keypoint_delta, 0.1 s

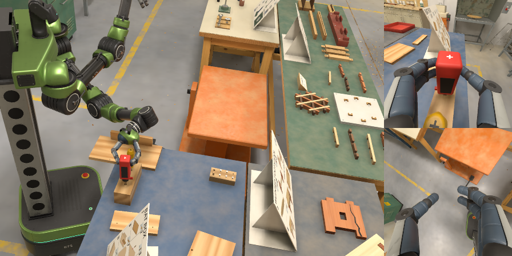R -186 811 1983, 31 85 42, 47 24 -85, 36, tips 0 -27 146, 12 26 147, -12 26 147. L -165 1126 1117, 0 30 -95, -100 0 0, 35, tips 0 27 145, 12 -25 146, -12 -26 146. Base. Camera 2108, 6 64 77, 100 -9 0

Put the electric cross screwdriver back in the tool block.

R500500500502501496498499504t500500500i500500500m500500500 L500499500514501500486501500t500491498i500508498m500508498 B500500500
